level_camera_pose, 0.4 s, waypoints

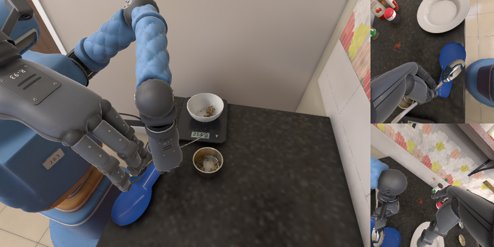R -132 221 163, 0 100 0, 94 0 -34, 96, tips 17 -13 122, 29 106 124, 6 107 125, -18 107 121. L -100 455 300, -26 81 53, -34 -59 74, 0, tips 17 -40 123, 24 -53 124, 6 -53 124, -13 -53 120. Camera 549, -5 74 68, 100 6 0
R467555291500600500594500466096t500500500i500500500m500500500r500500500 L475614325474581553466441574000t500500500i500500500m500500500r500500500

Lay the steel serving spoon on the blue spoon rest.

L465619319447577536449437559000t504473487i499518491m500507497r500503499
